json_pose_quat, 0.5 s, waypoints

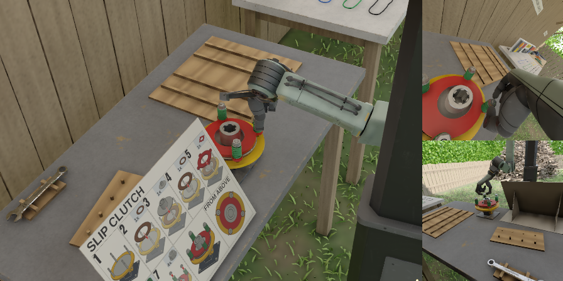R 205 440 140, 0 -1 -100, 95 32 0, 12, tips 22 34 129, 23 78 130, 8 52 89, -14 48 79. Base. Camera -866 82 1149, 66 31 -69, 37 -93 -6
{"arm": {"position": [0.205, 0.440, 0.140], "rotation": [0.002, 0.583, 0.812, -0.004], "gripper": 0.012, "thumb": [0.022, 0.034, 0.129], "index": [0.023, 0.078, 0.130], "middle": [0.008, 0.052, 0.089], "ring": [-0.014, 0.048, 0.079]}, "base": [0.000, 0.000, 0.000]}

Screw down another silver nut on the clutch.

{"arm": {"position": [0.206, 0.443, 0.140], "rotation": [-0.002, 0.302, 0.953, -0.001], "thumb": [0.022, 0.034, 0.128], "index": [0.023, 0.078, 0.131]}, "base": [0.000, 0.000, 0.001]}
